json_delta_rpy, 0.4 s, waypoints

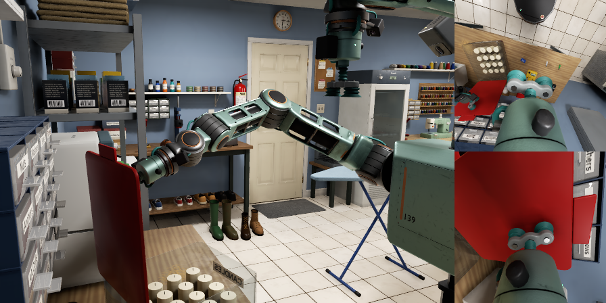R 816 -189 374, 89 31 -34, 32 11 94, 40. L 456 53 567, 0 0 -100, 0 100 0, 40. Camera 863 557 583, -36 -92 -18, -93 36 0

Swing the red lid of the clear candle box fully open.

{"right": {"position": {"x": 38.4, "y": 13.4, "z": 0.8}, "rotation": {"roll": 2.4, "pitch": -6.1, "yaw": -0.2}}, "left": {"position": {"x": -0.7, "y": 0.1, "z": 0.3}}}
